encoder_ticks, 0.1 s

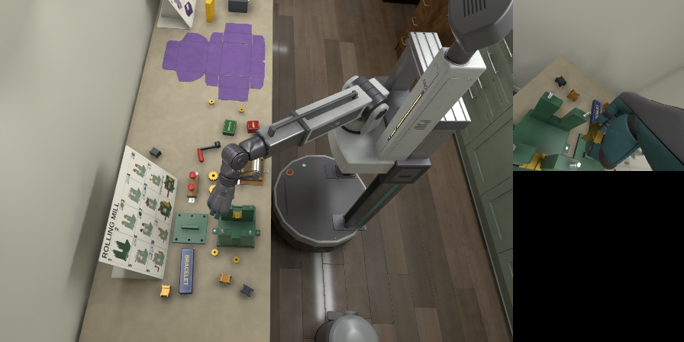R joints -32 99 129 20 -68 -44, 598 424 214, 9 -4 -100, 32 95 -1, 22, tips 15 25 122, 20 63 123, 4 61 123, -13 59 119, -27 58 108. Torso joints 704. Base. Camera 570 875 1370, -7 -47 -88, -100 3 6
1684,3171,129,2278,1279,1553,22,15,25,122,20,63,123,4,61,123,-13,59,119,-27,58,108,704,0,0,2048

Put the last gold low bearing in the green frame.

1653,3167,135,2318,1254,1482,7,16,49,114,20,49,119,5,54,120,-13,57,118,-27,58,108,704,0,0,2048
